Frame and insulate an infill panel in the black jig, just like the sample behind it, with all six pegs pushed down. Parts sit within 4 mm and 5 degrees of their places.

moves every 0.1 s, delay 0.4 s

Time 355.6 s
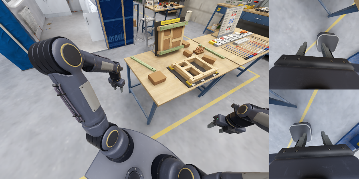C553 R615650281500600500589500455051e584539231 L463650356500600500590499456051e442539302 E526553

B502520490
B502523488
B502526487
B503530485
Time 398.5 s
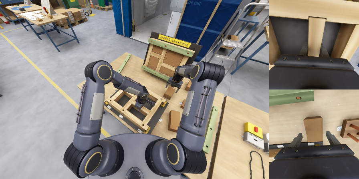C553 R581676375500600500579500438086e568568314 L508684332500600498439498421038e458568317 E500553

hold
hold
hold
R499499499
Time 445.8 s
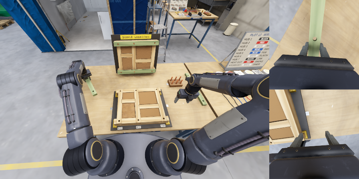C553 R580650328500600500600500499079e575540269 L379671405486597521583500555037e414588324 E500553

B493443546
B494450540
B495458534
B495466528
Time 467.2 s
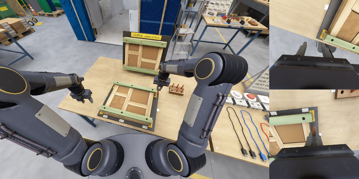C553 R538651355500600500596500473011e553545294 L410650330500600501600500499051e421538273 E500553

R443487467
R443488467
R443489467
R442489467
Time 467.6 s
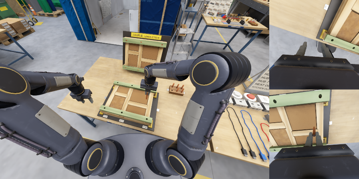C553 R516647344500600500596500473011e546541289 L410650330500600501600500499051e421538273 E500553

R443491467
R449498470
R458505475
R474513484
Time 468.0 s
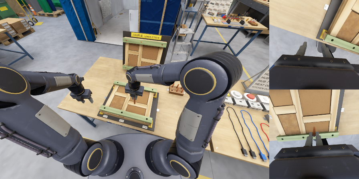C553 R489641329500600500596500473011e534539282 L410650330500600501600500499051e422538274 E500553

R489518493
R499518498
R501514499
R502508499
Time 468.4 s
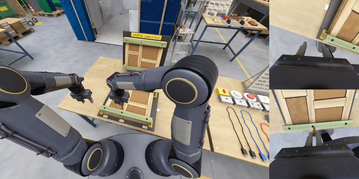C553 R471643319501600500596499473011e523540280 L410650330500600501600500499051e422538274 E500553

hold
hold
hold
hold
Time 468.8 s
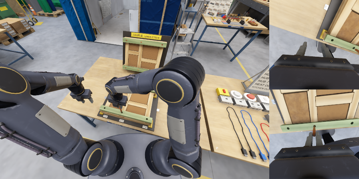C553 R470649318500600500596500473011e520542282 L410650330500600501600500499051e422538274 E500553

hold
hold
hold
R502500499
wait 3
R501501498501500500500
R501503498
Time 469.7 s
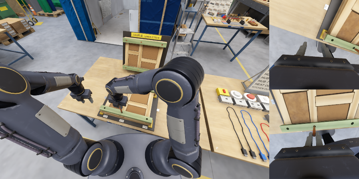C553 R470650318500600500596500473011e520542282 L410650330500600501600500499051e422538274 E500553

R501505498501500501500
R502506499
R502507499
R501509499
R501513499
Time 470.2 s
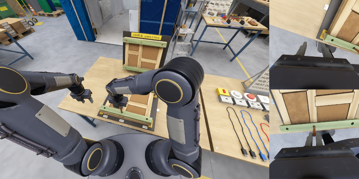C553 R470651318500600501596500473011e519542282 L410650330500600501600500499051e422538274 E500553

R502519499
R501522499
R501523499
R501522499
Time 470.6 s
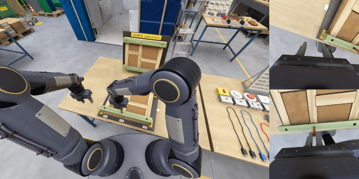C553 R470654318499600501596501473011e518544283 L410650330500600501600500499051e422538274 E500553

R501522499
R501517499
R501512499
R501505499
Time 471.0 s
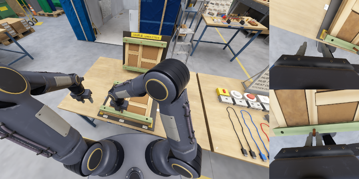C553 R470662318499600501596501473011e514546286 L410650330500600501600500499051e422538274 E500553

hold
hold
R501499499500500500510
R501499499500500500508
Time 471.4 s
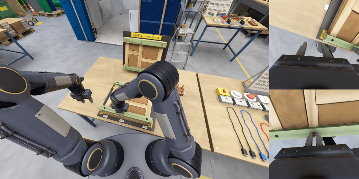C553 R471670318499600501596501473011e511550289 L410650330500600501600500499051e422538274 E500553

hold
hold
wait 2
L500499499
R501495499 L496497497500498500500
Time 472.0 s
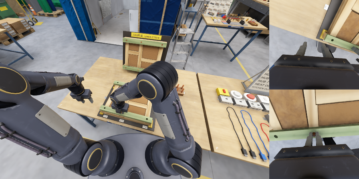C553 R471670318499600501596501473019e510550289 L410650330500600501600500499051e422538274 E500553

R501492499500500500488 L490493493500497500500
R501492500 L479488488500494500500
R500494501 L470484484500491500500
L465482481500490500500
R501500500 L465482481500490500500
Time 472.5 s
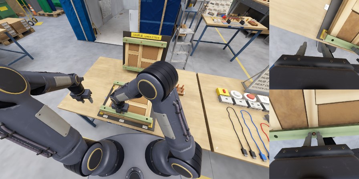C553 R471669318499600501596501473012e511549288 L409649330500600501600500501051e421537272 E500553

R502504499 L474486486500493500500
R502507499 L485491492499495500500
R501508499 L494496496
R501507500
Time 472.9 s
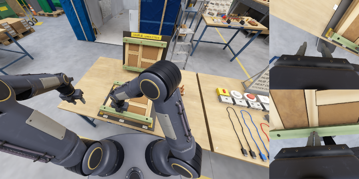C553 R470667319499600501596501473003e512549288 L396643323500600501599500513051e418537264 E500553

hold
R501499499500500500522 L501499499
R503494500
R507487502
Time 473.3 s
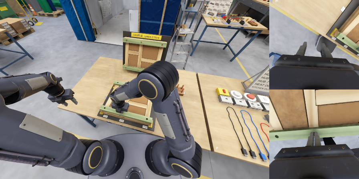C553 R471670319499600501596501473003e510550290 L390640321500600500598500519051e417536262 E500553

R522482509
R539482517
R552486524
R560491528
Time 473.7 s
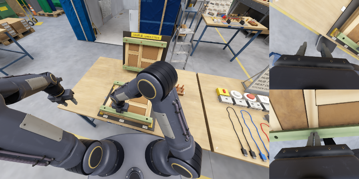C553 R471669319500600501596501473012e512549289 L390640321500600500598500519051e417537262 E500553

R562495529
R562496529
R561497528
R562496529
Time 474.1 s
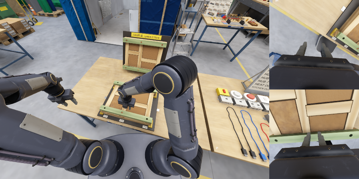C553 R485663326499600501596501473025e523545290 L390640321500600500598500519051e417536262 E500553

R561496528
R562496529
R561497528
R561497529
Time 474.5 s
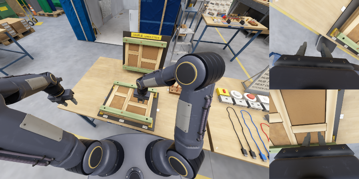C553 R514662339499600501596501473025e543545294 L390640321500600500598500519051e417537262 E500553

R562497529500500499500
R562496529
R560496528
R560496528
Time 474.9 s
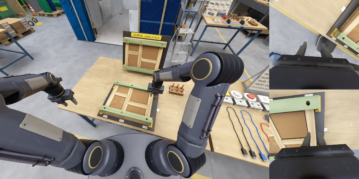C553 R536660350499600501596501473025e553546296 L389640321500600500598500519051e417537262 E500553

R562497529
R561498529
R559501528
R556505526
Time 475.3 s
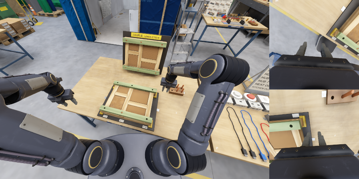C553 R565659364500600500596500473025e566554302 L389640320500600500598500519051e417536262 E500553

R541512519
R526518512
R512518505
R503514501
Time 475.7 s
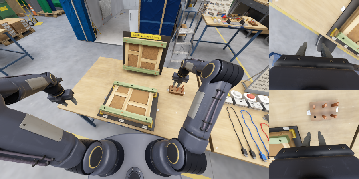C553 R588658374500600500596500473025e573562307 L389640320500600500598500519051e417536262 E500553

R499508499
R499503499
hold
hold
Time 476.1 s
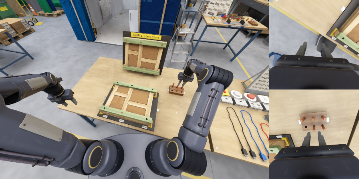C553 R601665380500600500596500473025e578573312 L389640320500600500598500519051e416536262 E500553

hold
hold
hold
R499499499 L501499498
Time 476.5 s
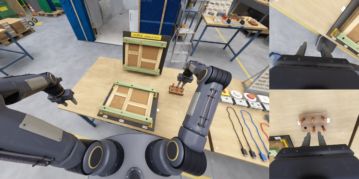C553 R601667380500600500596500473025e579574313 L389640320500600500598500519051e416536262 E500553

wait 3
R499503499
R499507499
R499512498
R499515498
R500513499
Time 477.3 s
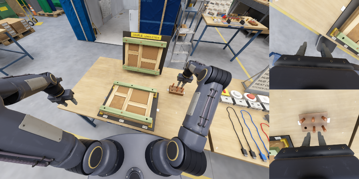C553 R601667380500600500596500473025e579574313 L390640320500600500598500519051e416536261 E500553

R500509499500500500481
R500505499
hold
hold
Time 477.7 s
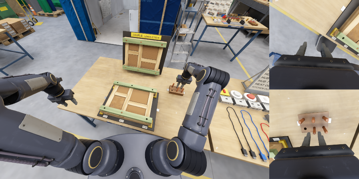C553 R600672380500600500596500473025e579576314 L390640320500600500598500519051e416536262 E500553

hold
hold
R500498499500500500495
R500491499500500500495
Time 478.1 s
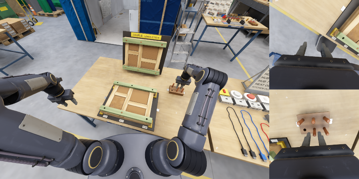C553 R600675380500600500596500473016e579577315 L390640320500600500598500519051e416536261 E500553

R500483499
R499473499
R495467497
R482459493
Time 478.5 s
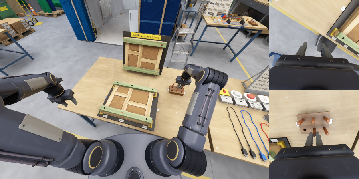C553 R600674380500600500596500473011e579576315 L390640320500600500598500519051e416536261 E500553

R466457488
R449464483
R438477478
R433488477
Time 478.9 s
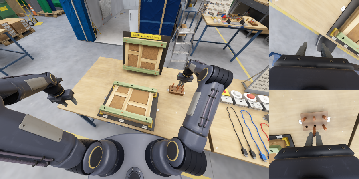C553 R597661379500600500596500473011e577569311 L390640320500600500598500519051e416536261 E500553

R432492477
R431493477
R432493477
R432493477
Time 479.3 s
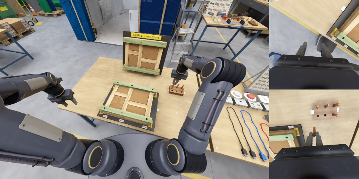C553 R573650372500600501596500473011e567554302 L390640320500600500598500519051e417536262 E500553

R433494477
R434494477
R433493477
R432493476
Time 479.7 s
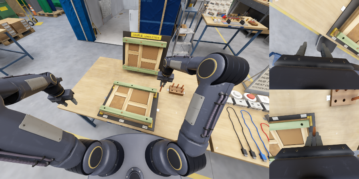C553 R544647363500600500596500473011e556547297 L390640320500600500598500519051e417536262 E500553

R432494476
R433494477
R433493477
R433493477
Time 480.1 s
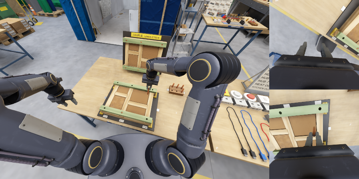C553 R515645354500600500596500473011e545544294 L390640320500600500598500519051e417536262 E500553

R433493477
R433493477
R434494477
R433494477
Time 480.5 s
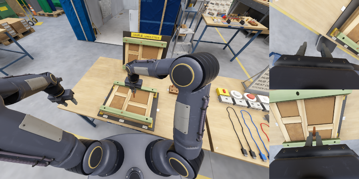C553 R487642345500600500596500473011e530545292 L390640320500600500598500519051e417536262 E500553

R435495478
R438501478
R446508481
R466515488
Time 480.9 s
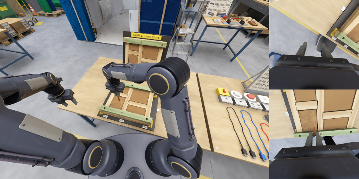C553 R462640337501600500596499473011e518547291 L390640320500600500598500519051e417536262 E500553

R485519494
R498519498
R501516499
R501509499
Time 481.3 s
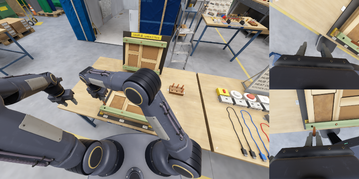C553 R436643329501600500596499473011e498558289 L390640320500600500598500519051e417536262 E500553

hold
hold
hold
hold
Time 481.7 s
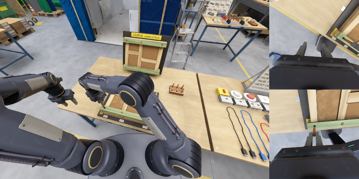C553 R435650328500600500596500473011e496560290 L390640320500600500598500519051e417536262 E500553

hold
R502499499
R503499499
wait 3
R502501499501500501500
R503503499
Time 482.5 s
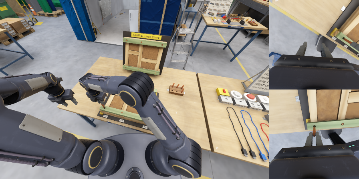C553 R435650328500600500596500473011e497560290 L390640320500600500598500519051e417536262 E500553

R503504498
R501505499
R501507499
R501509499
R502514499
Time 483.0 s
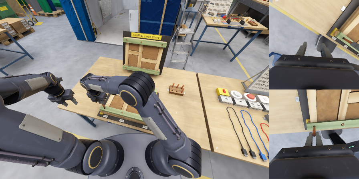C553 R436651328499600501596501473011e497559289 L390640320500600500598500519051e417536262 E500553

R502519499
R501521499
R500522499
R501523499
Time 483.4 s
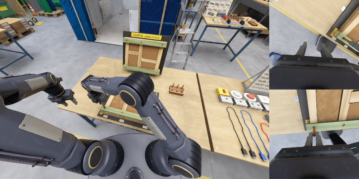C553 R436654328499600501596501473011e496561290 L390640320500600500598500519051e417536262 E500553

R501522499
R501517499
R501512499
R501505499 L501499499
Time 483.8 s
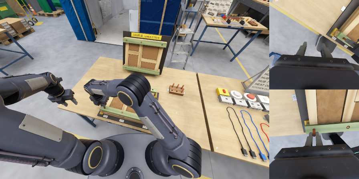C553 R436664328499600501596501473011e493565292 L390640320500600500598500519051e417536262 E500553

hold
hold
R501499499501500500510
R501499499501500500508
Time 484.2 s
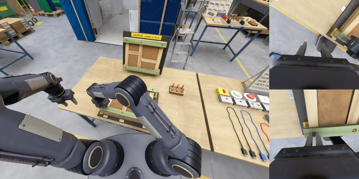C553 R436670328499600501596501473011e492568293 L390640320500600500598500519051e417536262 E500553

hold
R501499499
hold
hold
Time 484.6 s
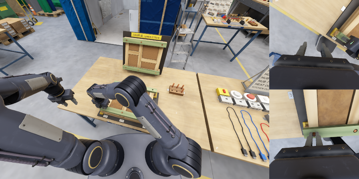C553 R436670328499600502596501473011e492567293 L390640320500600500598500519051e417536262 E500553

hold
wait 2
R501495499
R501492499500500500488
R501492500
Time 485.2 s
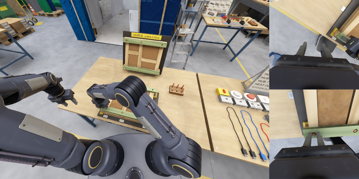C553 R436670328499600502596501473019e492567293 L390640320500600500598500519051e417536262 E500553

R501495501
hold
hold
R501503499
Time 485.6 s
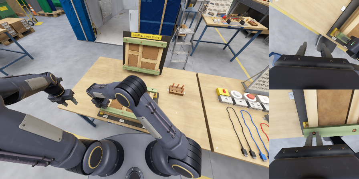C553 R436668328499600502596501473003e492566292 L390640320500600500598500519051e417536262 E500553

R501506499
R501508499
R501506499
R501503499
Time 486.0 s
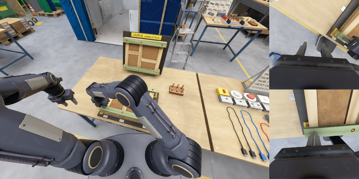C553 R436668329499600502596501473003e492567292 L390640320500600500598500519051e417536262 E500553

R502499499500500500522
R504493500
R509486502
R526481507
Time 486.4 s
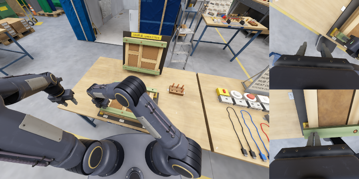C553 R436671329499600502596501473003e491568293 L390640320500600500598500519051e417536262 E500553

R545482512
R560487516
R568492518e545478513
R570496519e546482513
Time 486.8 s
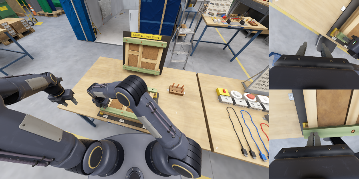C553 R438667329500600502596501473016e496564293 L390640320500600500598500519051e417536262 E500553

R569497519e544486510
R570497519e543488507
R570496519e542490506
R570496519499500500500
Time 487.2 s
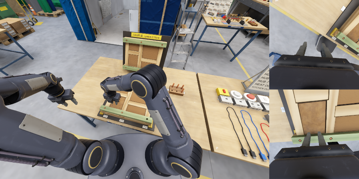C553 R460663335499600502596501473025e509556296 L390640320500600500598500519051e417536262 E500553

R568497518
R569497519
R570497519500500499500
R568497518
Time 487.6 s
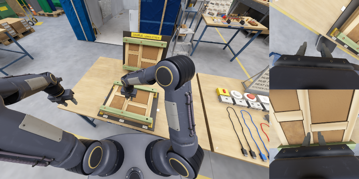C553 R492661344499600501596501473025e532549299 L390640320500600500598500519051e417536262 E500553

R569497519
R569496519
R569497519
R569497519
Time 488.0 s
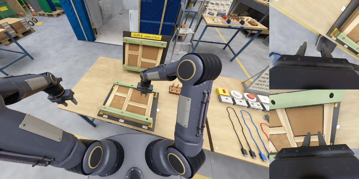C553 R521661352499600501596501473025e548549300 L390640320500600500598500519051e417536262 E500553

R569497519
R568497518
R569497519
R568497519
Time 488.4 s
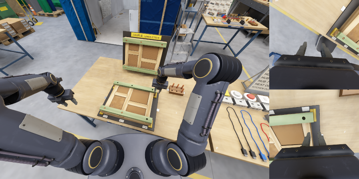C553 R550659360499600500596501473025e562551300 L390640320500600500598500519051e417536262 E500553

R567497519
R567500518500500499500
R564505517
R549513513
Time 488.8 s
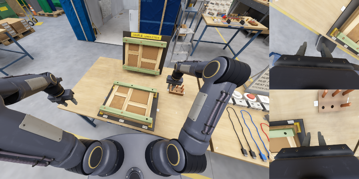C553 R579658368499600500596501473025e573558303 L390640320500600500598500519051e417536262 E500553

R532518508
R514518504
R504515501
R499508499
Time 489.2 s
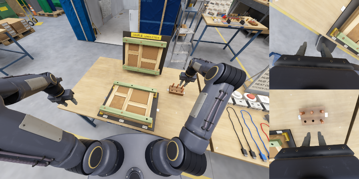C553 R606659376500600500596500473025e583571309 L390640320500600500598500519051e416536262 E500553

hold
hold
hold
hold
